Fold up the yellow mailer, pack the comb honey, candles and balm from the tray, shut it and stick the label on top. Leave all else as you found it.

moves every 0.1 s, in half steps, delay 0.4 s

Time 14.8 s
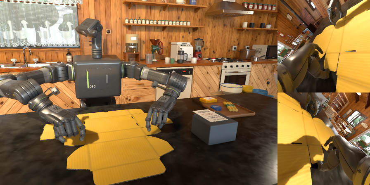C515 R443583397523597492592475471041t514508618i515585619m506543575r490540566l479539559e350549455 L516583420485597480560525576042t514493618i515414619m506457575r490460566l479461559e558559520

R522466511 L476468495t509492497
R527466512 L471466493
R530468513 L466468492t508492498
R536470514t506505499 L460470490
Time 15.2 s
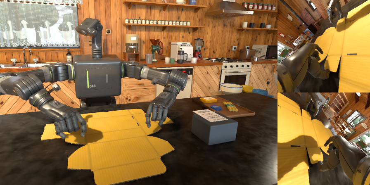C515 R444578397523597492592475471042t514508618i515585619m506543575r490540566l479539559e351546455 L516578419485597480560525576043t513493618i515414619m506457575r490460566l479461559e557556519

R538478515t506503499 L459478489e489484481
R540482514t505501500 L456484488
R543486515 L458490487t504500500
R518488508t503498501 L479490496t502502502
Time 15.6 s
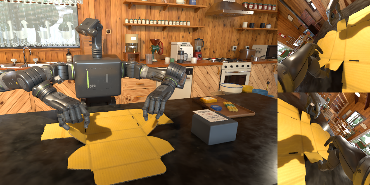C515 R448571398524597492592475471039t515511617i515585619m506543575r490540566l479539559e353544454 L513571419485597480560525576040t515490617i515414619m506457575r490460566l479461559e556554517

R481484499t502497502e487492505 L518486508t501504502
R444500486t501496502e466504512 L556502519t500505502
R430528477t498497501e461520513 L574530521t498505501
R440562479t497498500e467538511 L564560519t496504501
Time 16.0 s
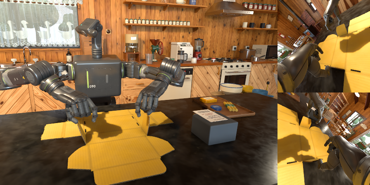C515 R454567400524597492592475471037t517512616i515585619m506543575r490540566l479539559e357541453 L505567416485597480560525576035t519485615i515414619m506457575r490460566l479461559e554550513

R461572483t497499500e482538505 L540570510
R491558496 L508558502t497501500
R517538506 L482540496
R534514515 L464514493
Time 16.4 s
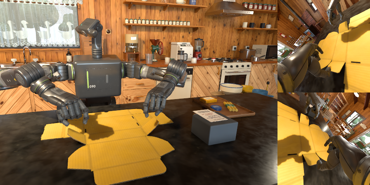C515 R445570397525597492592474471041t517508618i515585619m506543575r490540566l479539559e352542454 L516570419484597480559526576040t519491618i515414619m506457575r490460566l479461559e557551517

R541490516 L460490490
R538470515 L462468489
R541456516 L459456489
R548458516501504502500 L451458486502496499500
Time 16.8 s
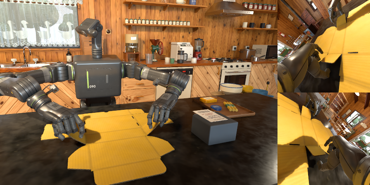C515 R444581396525597492592474471042t515508618i515585619m506543575r490540566l479539559e350548455 L517581419484597480559526576042t515492618i515414619m506457575r490460566l479461559e558557520

R560470517501508506500e546464488 L439470481505490497500
R564490517503516510500 L437490478508484493500
R561508514504524511500 L442510478509476492500t501499500
R549526509507528512500 L457526481512474493500
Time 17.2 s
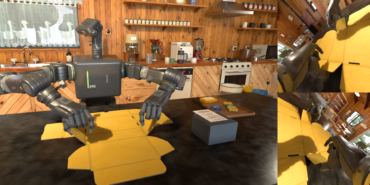C515 R452575398525597492592474471042t515508618i515585619m506543575r490540566l479539559e354546454 L509575416484597480559526576042t515493618i515414619m506457575r490460566l479461559e555555516

R535534505504526511500 L468534484510474494500
R522534502503520510500 L481534487509480495500e481492479
R513532502505516509500 L490532494509484495500
R507526501504510507500 L495526498507490496500
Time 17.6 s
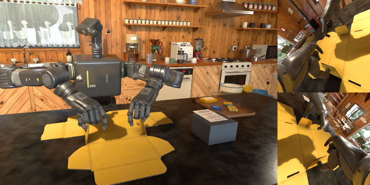C515 R463575401517598492589481459042t515507618i515585619m506543575r490540566l479539559e363539451 L498575412490598484550519584042t514492618i515414619m506457575r490460566l479461559e550551509

R503520501e512500498 L496520500
R501516502 L497516502
hold
hold
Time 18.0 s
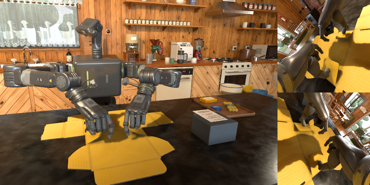C515 R467581401510599494584489447042t515508618i515585619m506543575r490540566l479539559e370537450 L495581410495599490539511591041t515492618i515414619m506457575r490460566l479461559e546549504

Rt501500500 Lt501502501
hold
R498502501 L500502500
R493478499498498497500 L506478503498502501500
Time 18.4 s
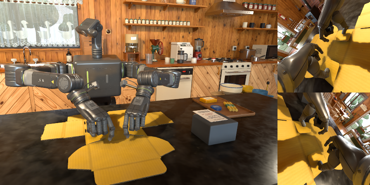C515 R467583401508599494584490446041t515508618i515585619m506543575r490540566l479539559e372537450 L494583410496599490538510592041t514491617i515414619m506457575r490460566l479461559e545549503

R483448498497496495500 L516450507495504503500
R462422494496490493500t501499501 L537424516491510505500
R442418496495482491500 L551420529490518506500
R423430506493476488500t499500500e427502518 L562430550488524507500
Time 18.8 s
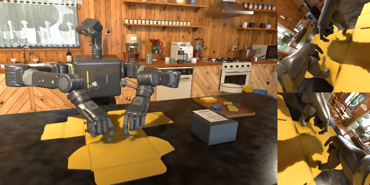C515 R467583401508600494584490446041t515508617i515585619m506543575r490540566l479539559e372537450 L494583410496600491539510592041t515492618i515414619m506457575r490460566l479461559e545549503

R412446524494474485500e412512524 L558444571488526507500
R413468553496480489500e401512535 L541470594491520505500t500499500
R422488578499488494500e402514541 L520488608495512503500
R430502596500492496500e406510548 L502504618497508504500
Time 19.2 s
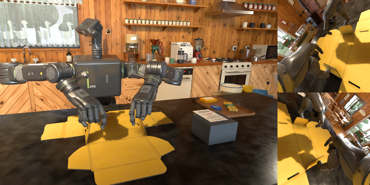C515 R458569400515599492588483456042t516507618i515586619m506543575r490540566l479539559e361535452 L503569414491599485547517586042t515493618i515414619m506457575r490460566l479461559e551547510

R433508602500492496500 L497508621497508504500
R436510602500492496500 L494510620497508504500
R439516601501492497500 L493514619497508504500
R445526602501494497500 L488524614
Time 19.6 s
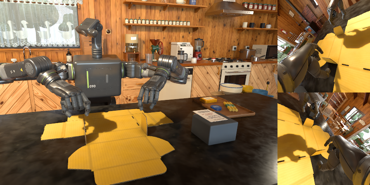C515 R444565410521597491591477465042t515508618i515586619m506543575r490540566l479539559e347536458 L508565430488597481555522581042t515492618i515414619m506457575r490460566l479461559e560548522

R454534602 L481534609499504503500e520498597
R464542596 L475542599
R473542582e457510550 L475542585
R485528552 L483528551
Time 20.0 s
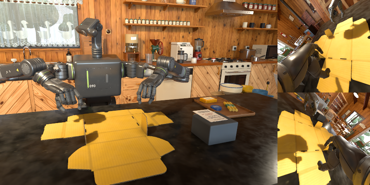C515 R432567430524597491592474470042t515508618i515586619m506543575r490540566l479539559e329540469 L507567453485597479558526577041t515492618i515414619m506457575r490460566l479461559e568550541

L493512520
hold
hold
hold
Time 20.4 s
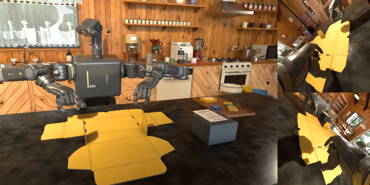C515 R425575447525596492592474470042t515508618i515585619m506543575r490540566l479539559e318543480 L503575471484596479559526576041t515492618i515414619m506457575r490460566l479461559e571550559

R499498503 L499498503
hold
R497498504
hold
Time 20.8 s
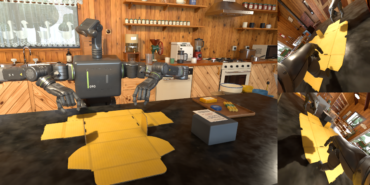C515 R425576448525597492592474470042t515508618i515586619m506543575r490540566l479539559e317543482 L503576472484597479559526576041t515492618i515414619m506457575r490460566l479461559e571551561

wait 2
R504520500500498500500 L498520501
R512538500 L498540501
R512542500 L498542501
R508528502 L500528500
R502514503 L498512501
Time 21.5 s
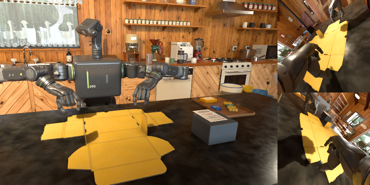C515 R425576448525597492592474470042t515508618i515586619m506543575r490540566l479539559e317543482 L503576472484597479559526576041t515492618i515414619m506457575r490460566l479461559e571551561

R502506503 L497506502
R505500504 L493502499
R509500504 L489502497500498500500
R512500505t501499500 L486502496t501501500
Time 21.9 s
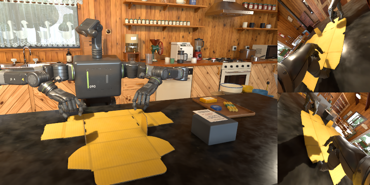C515 R427582448525597493592474471042t515508618i515586619m506543575r490540566l479539559e318545481 L503582472484597480559526576041t515492618i515414619m506457575r490460566l479461559e571552562

R514500504 L486500496
R511496503t502501500 L487498498t502500499
R508492502t504502500 L490494499
R506486503t505504500 L493486499t505497499
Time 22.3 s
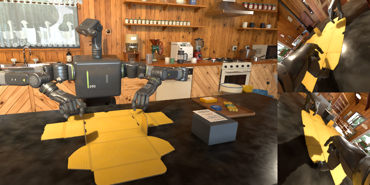C515 R428583449525597493592474471042t514508618i515586619m506543575r490540566l479539559e319545480 L502583472484597479559526577041t514492618i515414619m506457575r490460566l479461559e571553560

R506478503 L493478499
R507472505t506506499 L491472500t506495499
R510468506 L488470500t507494499
R513468507t507507498 L485468497t508494499
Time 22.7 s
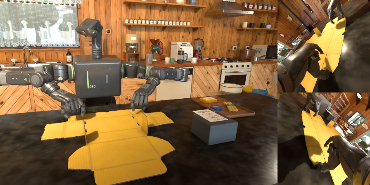C515 R429583449524597493592475471045t512504618i515586619m506543575r490540566l479539559e320545478 L500583471485597480559525577045t511495618i515414619m506457575r490460566l479461559e571553559

R518466508t508508498 L481466495t509493499
R523466508t509508498 L475464493
R528468509t509508498 L471468493t509492498e496488468
R532472512t509508498 L466472492
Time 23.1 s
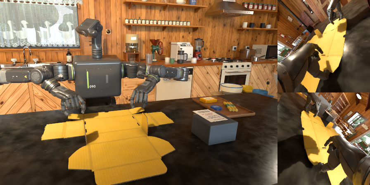C515 R430579449524597492593475472046t512504619i515586619m506543575r490540566l479539559e320544478 L500579471485597480559525577045t511496618i515414619m506457575r490460566l479461559e571552557

R537476513t509508498 L462478489t509492498
R539484512e527484475 L461484488t509495499
R534488511t506502499 L466488489
R498488501t503498501 L500488500t504502501
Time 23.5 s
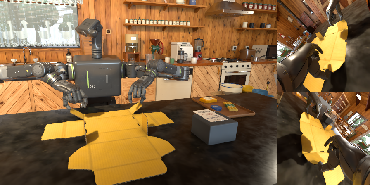C515 R432572450524597492593475472043t513506618i515586619m506543575r490540566l479539559e323541475 L497572470485597480559525577043t513494618i515414619m506457575r490460566l479461559e571550553

R460488490t501496501 L537490513t502504502
R434514480t499495502 L566516520t499505502
R432548476t495496502 L569546521t495504501
R450570480t495497501 L553570514t494503501
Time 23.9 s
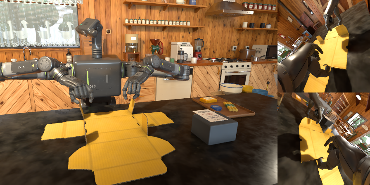C515 R439567452524597493593475471035t520515615i515586619m506543575r490540566l479539559e328538470 L491567468485597480559525577035t520485615i515414619m506457575r490460566l479461559e569549545

R474568487t496498500 L528568505
R505550502 L495550498
R525530509 L473528492
R537502513 L460500490
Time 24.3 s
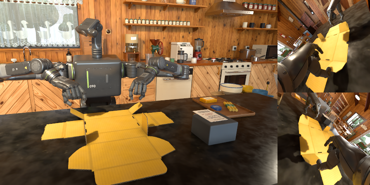C515 R430570449525597492592474471040t519509618i515586619m506543575r490540566l479539559e321541478 L500570471484597479559526577040t519491618i515414619m506457575r490460566l479461559e571550556

R540480514e528484468 L459480489
R540460514 L459462489
R544454517 L456456488
R554464518500506504500 L447464484503494498500
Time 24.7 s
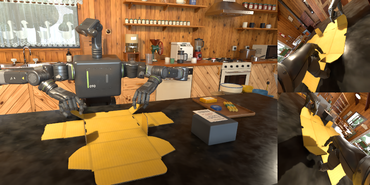C515 R428581448525597493592474471042t515508618i515586619m506543575r490540566l479539559e319545479 L501581471484597479558526577042t515492618i515414619m506457575r490460566l479461559e571552559

R563478518502512508500 L439478477506488494500e479486409
R563502515504522511500 L438500475509480492500t500499499
R556518510504528511500 L448518477511474491500
R543532508504528511500 L462532482512472493500
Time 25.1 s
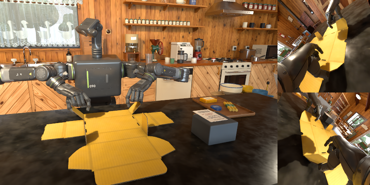C515 R436575450525597493592474471042t515507618i515586619m506543575r490540566l479539559e325542473 L493576468484597479559526577042t515493618i515414619m506457575r490460566l479461559e570552550

R528532505505524509500t501501501e554494470 L474534487509476495500
R515534503505518509500 L484532493509482495500
R509530500505512509500 L491530496507488496500
R505524502503506505500 L496524497505492497500
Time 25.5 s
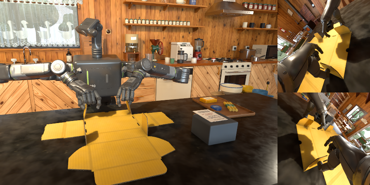C515 R447575452517598492590481460042t515507618i515586619m506543575r490540566l479539559e339537462 L483575464490598484550519584042t515492618i515414619m506457575r490460566l479461559e565551532

R504518503 L498520501
R499510503 L499510503t500500501
R499508503500500500500 Lt500501501
R500508500t500499500 L500506500
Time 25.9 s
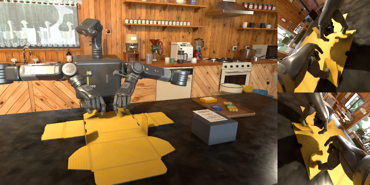C515 R451581453510599494585488448041t516508618i515586619m506543575r490540566l479539559e347537457 L479581461495599489539512591041t515492617i515414619m506457575r490460566l479461559e561552523

Lt501502501
Rt500499500
R496492500 L504492503498502501500
R490464499498498497500t501499500 L510464506497504502500t501502501
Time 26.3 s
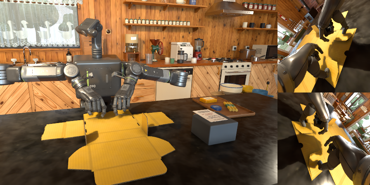C515 R452583453509599494584489447041t515509618i515586619m506543575r490540566l479539559e348537457 L479583462496599490538511592040t514491617i515414619m506457575r490460566l479461559e560553523

R474436494496492493500 L525436511493508504500e521468537
R452420492495486491500t500499500 L542420522490514503500
R437426485494478490500 L558426525490522506500
R433440475493470488500 L569442516490530506500t500499500
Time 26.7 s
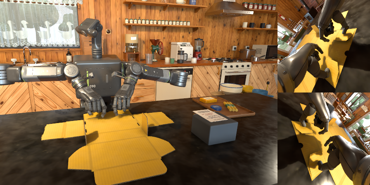C515 R452583453508600495584490447041t515508618i515585619m506543575r490540566l479539559e348537457 L480583461496599491538510592041t515492618i515414619m506457575r490460566l479461559e561552523

R432460453495466487500t500501500 L582460500491534508500t500499499
R431480431497466490500 L596480483492534507500
R432500416498466492500 L606498473494534506500
R431510410499466494500 L609510466493534504500
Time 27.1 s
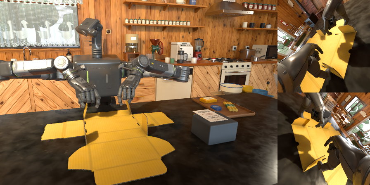C515 R444570451513599493588485454043t515507618i515585619m506543575r490540566l479539559e338534463 L486570464493599486545515588043t516493619i515414619m506457575r490460566l479461559e565547532

R433520414499466494500 L603522467495534503500
R434528420498464497500e503522496 L597530473497536502500
R439540436498462497500 L589538482497536502500
R444546449497462499500 L576546492498536501500
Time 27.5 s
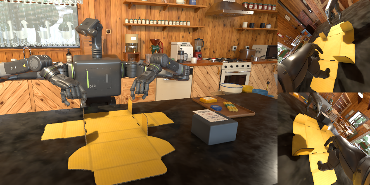C515 R432565439522597494594477475042t515508618i515586619m506543575r490540566l479539559e326540472 L504565462485597483562522575042t516492618i515414619m506457575r490460566l479461559e570550546

R459540468497472499500 L554540497500528500500
R478520485498484501500 L525522500499516498500
L507504501
hold
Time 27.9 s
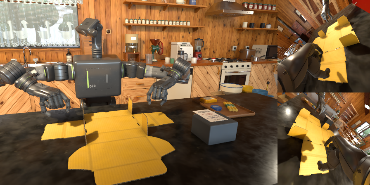C515 R418572422526596501596474500042t515508618i515586619m506543575r490540566l479539559e327546471 L524572456478596485579526556042t516492618i515414619m506457575r490460566l479461559e569555546

hold
hold
hold
R500498500 L500498500
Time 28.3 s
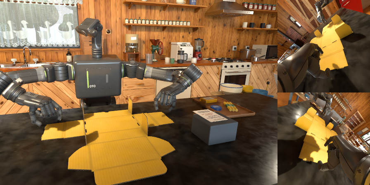C515 R414576419526597503596474510042t515508618i515586619m506543575r490540566l479539559e328548469 L529576456477596487584526547042t516492618i515414619m506457575r490460566l479461559e569557544

R502498499 L500498500
hold
R500498500
hold
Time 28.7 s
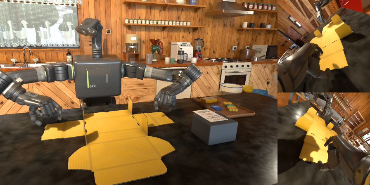C515 R414576419526597503596474510042t515508618i515586619m506543575r490540566l479539559e328548469 L529576456477597487584526548042t516492618i515414619m506457575r490460566l479461559e568557544

hold
R504518503500502500500 L499518498
R506536503 L498534497
R506540503 L498540497
R504524503 L497526499500502500500e500504500
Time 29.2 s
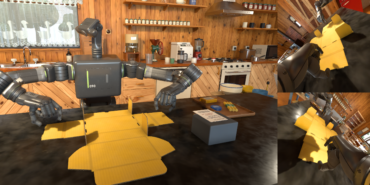C515 R414576419526597503596474510042t515508618i515586619m506543575r490540566l479539559e329548469 L530576455477597487584526548042t516492618i515414619m506457575r490460566l479461559e568557544

R502512503 L498512501
R502504503 L497504502
R506500503 L493500499
R512500505t500499500 L487500498t499501501
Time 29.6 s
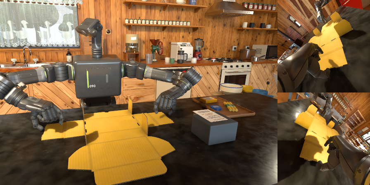C515 R415582419526597503596474509042t515508618i515585619m506543575r490540566l479539559e329550469 L529582454477597487584526548042t516492618i515414619m506457575r490460566l479461559e568559544

R515500506 L485500497
R516500507 L485500497
R513496507e504494495 L489498497
R510492506e504492495 L492494498
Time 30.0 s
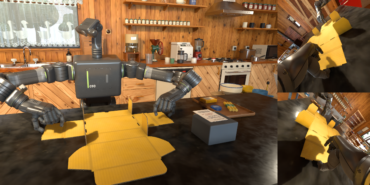C515 R416583419526597502596474509041t515508618i515586619m506543575r490540566l479539559e329550469 L529583454477597487584526547041t515492617i515414619m506457575r490460566l479461559e568558544

R506486503t502503500 L493488499t501498499
R506478503t502504500 L493480499t501497499
R507470505t502505500 L491472500t501495499
R508468507t502506499 L488468500
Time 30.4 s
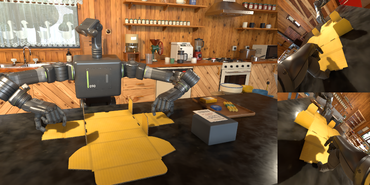C515 R418583420525597502596475509045t514505618i515586619m506543575r490540566l479539559e330549468 L527583454478597487585525547044t514495619i515414619m506457575r490460566l479461559e568559543

R513466507 L486464499t502494499
R518464508t502507498 L480462497t502493498
R524462510t502508498 L475462496
R529464511 L469464494t503492498
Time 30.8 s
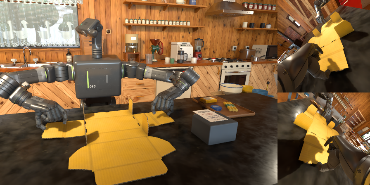C515 R418580420525597502596475509046t514504619i515586619m506543575r490540566l479539559e330549468 L526580453478597488585525547045t514496619i515414619m506457575r490460566l479461559e568558542

R533468514t502508498 L466468492
R538472515 L462472489
R538480515t501507498 L459480489t504493499
R539486512e516490488 L460486490t503495499e495492482
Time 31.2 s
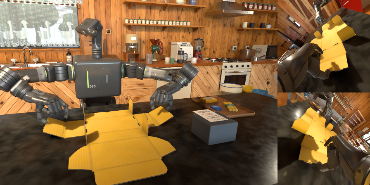C515 R421573421525597502596475509044t515505618i515586619m506543575r490540566l479539559e332546466 L524573453478597487585525547044t514495618i515414619m506457575r490460566l479461559e567555539

R536492512 L463492491
R526492510t501501500 L474494494t502500500
R486490499t500499501 L513492507t502502501
R443492484t500498502 L555492520t502502501
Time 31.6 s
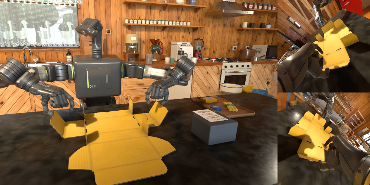C515 R426567422525597502596475509039t515510617i515586619m506543575r490540566l479539559e334544465 L519567451479597487585525547039t515490617i515414619m506457575r490460566l479461559e566554536

R419516474t499496502 L580516524t500503501
R426548475 L575548522t498503501
R451572482t499497500e479524516 L551572513t498503501
R478572489e491520508 L524572505
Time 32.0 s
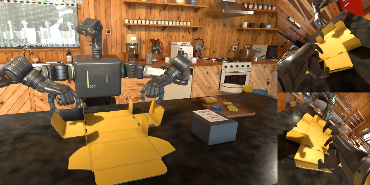C515 R430566424525597502596475509037t516512616i515586619m506543575r490540566l479539559e336543463 L515566450478597488585525547038t517488617i515414619m506457575r490460566l479461559e566553534

R509556504t500499500e500514500 L491556496
R535534513 L466534492
R556502522 L444502486e493496476
R563478522 L436478483
